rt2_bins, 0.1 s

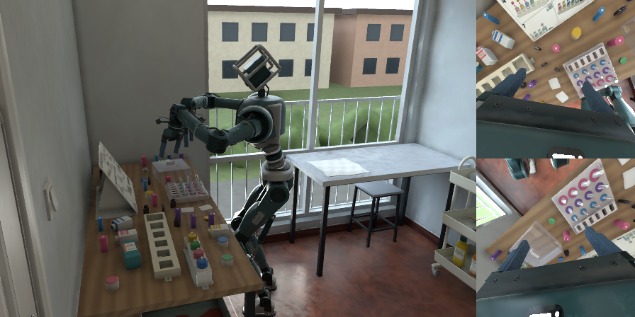R 413 49 257, 0 0 -100, 0 100 0, 110. L 444 324 281, 25 4 -97, -31 -94 -12, 110. Base. Camera -79 2054 853, 10 -94 -32, -99 -11 1

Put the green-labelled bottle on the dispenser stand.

0 128 128 124 128 128 128 0 128 128 125 128 128 128 0 128 128 128
